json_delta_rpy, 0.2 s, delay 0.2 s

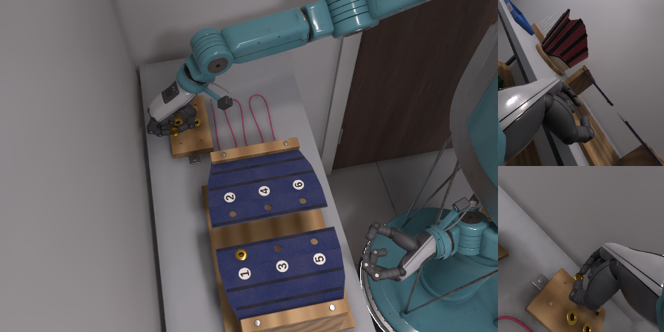R 659 -317 807, 0 0 -100, 100 3 0, 7, tips 18 31 106, 18 61 108, 6 44 69. L 373 37 822, 83 -54 10, -55 -84 0, 15, tips 18 -26 107, 17 -68 107, 6 -43 75. Base. Camera 636 326 1674, -11 -51 -85, -97 25 -3

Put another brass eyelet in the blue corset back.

{"right": {"position": {"x": -3.3, "y": 13.8, "z": 41.2}, "rotation": {"roll": 0.1, "pitch": 0.4, "yaw": 0.5}, "grip": 0.00, "middle": {"middle_x": 0.0, "middle_y": 0.0, "middle_z": -1.0}}}
